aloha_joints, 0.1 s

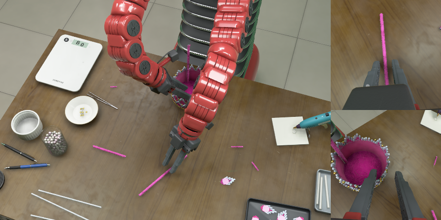R joints -26 35 15 -11 23 -28 38, 585 57 103, -33 53 -78, 75 65 12, 34. L joints -24 21 15 7 30 -22 -34, 804 78 28, 46 -24 -86, -48 -88 -1, 22. Torso joints 631. Camera 1285 271 1212, -48 -20 -86, -34 94 -3
[-0.417, 0.366, 0.262, 0.122, 0.518, -0.389, -0.594, 0.27, -0.459, 0.618, 0.269, -0.185, 0.400, -0.496, 0.662, 0.42, 0.631]

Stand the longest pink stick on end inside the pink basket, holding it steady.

[-0.410, 0.365, 0.257, 0.120, 0.516, -0.387, -0.597, 0.27, -0.460, 0.615, 0.268, -0.182, 0.404, -0.497, 0.661, 0.42, 0.632]
